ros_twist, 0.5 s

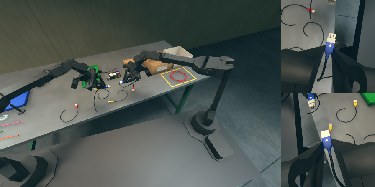R 373 -59 186, 0 62 -79, 100 -1 0, 14. L 360 66 186, 0 -50 -87, -100 2 -1, 13. Camera -132 -20 653, 63 -17 -76, -26 -96 0

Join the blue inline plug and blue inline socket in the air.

right_twist: {linear: {x: -0.031, y: 0.015, z: 0.002}, angular: {x: 0.01, y: 0.00, z: 0.03}}
right_gripper: {position: 0.004}
left_twist: {linear: {x: -0.008, y: -0.041, z: -0.004}, angular: {x: 0.00, y: 0.00, z: 0.01}}
left_gripper: {position: 0.003}
